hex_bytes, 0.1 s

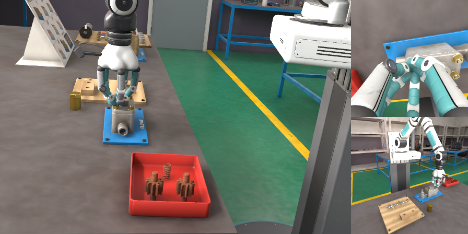R -120 347 1011, 0 100 0, 82 0 57, 4, tips 0 -6 144, 10 -8 146, 13 1 144, 6 10 142, -3 5 141. Camera 441, 3 35 94, 100 -9 0

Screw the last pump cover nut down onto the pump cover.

80080273E8027FE5DEEC38007AF81B8637DC82E84485F8317BA8648367927E682D
